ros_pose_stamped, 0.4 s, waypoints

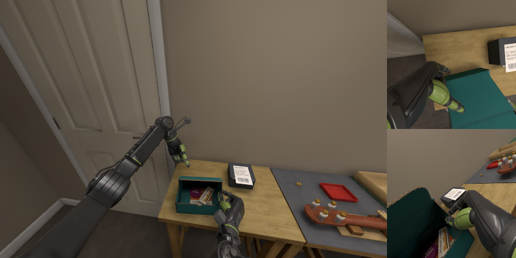R 468 -54 963, 84 41 -34, 48 -87 13, 0, tips 16 36 124, 17 51 125, 6 45 62, -10 43 56, -22 42 51. L 564 111 1007, -56 -55 -62, -67 -14 73, 67, tips 15 9 124, 16 -103 125, 6 -44 74, -10 -41 66, -22 -39 59. Base. Camera 113 15 1449, 87 13 -48, 15 -99 0
right_pose: {position: {x: 0.4682, y: -0.0537, z: 0.9634}, orientation: {x: -0.784, y: -0.239, z: -0.566, w: 0.089}}
right_gripper: {position: 0.0000}
right_thumb: {thumb_x: 0.0158, thumb_y: 0.0365, thumb_z: 0.1241}
right_index: {index_x: 0.0167, index_y: 0.0506, index_z: 0.1254}
right_middle: {middle_x: 0.0064, middle_y: 0.0448, middle_z: 0.0624}
right_ring: {ring_x: -0.0104, ring_y: 0.0431, ring_z: 0.0561}
right_little: {little_x: -0.0221, little_y: 0.0421, little_z: 0.0509}
left_pose: {position: {x: 0.5638, y: 0.1114, z: 1.0067}, orientation: {x: 0.749, y: -0.499, z: -0.091, w: 0.426}}
left_gripper: {position: 0.0669}
left_thumb: {thumb_x: 0.0149, thumb_y: 0.0088, thumb_z: 0.1241}
left_index: {index_x: 0.0155, index_y: -0.1025, index_z: 0.1248}
left_middle: {middle_x: 0.0065, middle_y: -0.0435, middle_z: 0.0741}
left_ring: {ring_x: -0.0097, ring_y: -0.0406, ring_z: 0.0657}
left_little: {little_x: -0.0216, little_y: -0.0389, little_z: 0.0595}
base: {forward: 0.0000, left: 0.0000, turn_left: 0.000}

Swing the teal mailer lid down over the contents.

right_pose: {position: {x: 0.4685, y: -0.0547, z: 0.9613}, orientation: {x: -0.784, y: -0.242, z: -0.564, w: 0.089}}
right_thumb: {thumb_x: 0.0139, thumb_y: 0.0515, thumb_z: 0.1191}
right_index: {index_x: 0.0187, index_y: 0.0376, index_z: 0.1204}
right_middle: {middle_x: 0.0064, middle_y: 0.0448, middle_z: 0.0623}
right_ring: {ring_x: -0.0105, ring_y: 0.0434, ring_z: 0.0559}
right_little: {little_x: -0.0215, little_y: 0.0417, little_z: 0.0508}
left_pose: {position: {x: 0.5658, y: 0.0784, z: 0.9985}, orientation: {x: 0.728, y: -0.504, z: -0.165, w: 0.434}}
left_gripper: {position: 0.0674}
left_thumb: {thumb_x: 0.0154, thumb_y: 0.0092, thumb_z: 0.1237}
left_middle: {middle_x: 0.0065, middle_y: -0.0433, middle_z: 0.0733}
left_ring: {ring_x: -0.0098, ring_y: -0.0407, ring_z: 0.0657}
left_little: {little_x: -0.0215, little_y: -0.0387, little_z: 0.0597}
base: {forward: 0.0001, left: 0.0002, turn_left: 0.000}
